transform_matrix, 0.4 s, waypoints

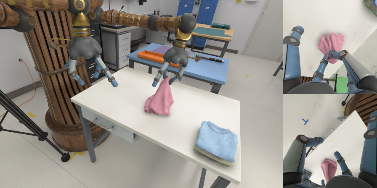R 559 -215 913, 0 0 -100, -10 99 0, 59, tips 0 -43 179, 144 0 159, 0 36 179, -146 0 158. L 807 96 858, -4 -18 -98, 98 -21 0, 0, tips 0 9 180, 115 0 177, 0 -11 182, -116 0 177. Base. Camera 1063 -553 1231, -45 69 -57, 81 58 6
right matrix: -0.995 -0.100 -0.002 0.559 -0.100 0.995 0.002 -0.215 0.002 0.003 -1.000 0.913; gripper: 0.059; thumb: 0.000 -0.043 0.179; index: 0.144 0.000 0.159; middle: 0.000 0.036 0.179; ring: -0.146 0.000 0.158
left matrix: 0.204 0.978 -0.039 0.807 0.961 -0.208 -0.180 0.096 -0.184 -0.001 -0.983 0.858; gripper: 0.000; thumb: 0.000 0.009 0.180; index: 0.115 0.000 0.177; middle: 0.000 -0.011 0.182; ring: -0.116 0.000 0.177
base: 0.000 0.000 0.000

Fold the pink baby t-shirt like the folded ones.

right matrix: -0.995 -0.100 -0.003 0.559 -0.100 0.995 0.002 -0.215 0.002 0.002 -1.000 0.913; gripper: 0.052; thumb: 0.000 -0.035 0.179; index: 0.146 0.000 0.157; middle: 0.000 0.035 0.178; ring: -0.146 0.000 0.157
left matrix: 0.205 0.978 -0.034 0.820 0.967 -0.208 -0.147 0.130 -0.151 -0.002 -0.989 0.819; thumb: 0.000 -0.020 0.159; index: 0.116 0.000 0.177; middle: 0.000 0.032 0.148
